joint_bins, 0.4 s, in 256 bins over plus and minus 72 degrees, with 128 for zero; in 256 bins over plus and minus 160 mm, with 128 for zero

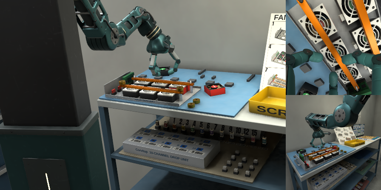R joints 10 26 74 -37 -84 -113, 530 -146 953, -1 0 -100, -21 98 0, 41, tips 0 -32 140, 24 14 136, -23 14 136. Torso joints 834. Base. Camera -959 -509 1444, 90 27 -35, 25 -96 -11

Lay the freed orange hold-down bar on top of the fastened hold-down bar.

129 128 118 128 138 135 66 128 131 126 128 128 128 128 128 128 128 128 128 128
